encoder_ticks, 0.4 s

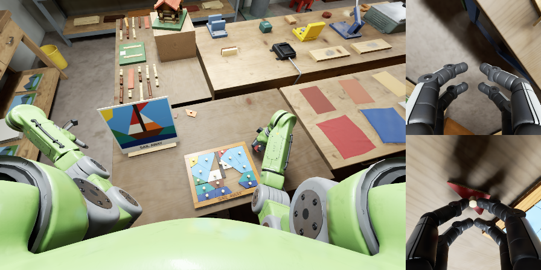R joints 19 -16 40 78 141 126 -25, 442 -294 30, 6 8 -100, -80 61 0, 9, tips 18 -12 146, 18 12 146, -18 8 144, -18 -8 144. L joints 53 8 55 40 46 -128 54, 382 591 110, 0 0 -100, -49 -87 0, 17, tips 18 17 146, 18 -16 146, -18 -16 146, -18 16 146. Torso joints 819. Base. Head 0 62. Camera 97 2 787, 47 0 -88, 0 -100 0
2260,1871,2508,2940,3652,3483,1766,9,18,-12,146,18,12,146,-18,8,144,-18,-8,144,2647,2135,2670,2505,2571,589,2661,17,18,17,146,18,-16,146,-18,-16,146,-18,16,146,819,0,0,2048,2051,2753

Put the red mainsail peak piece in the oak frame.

2256,1852,2561,2948,3609,3559,1717,0,18,-9,145,18,6,144,-18,8,144,-18,-7,144,2647,2135,2670,2505,2571,589,2661,17,18,17,146,18,-16,146,-18,-16,146,-18,16,146,819,0,0,2048,2052,2751
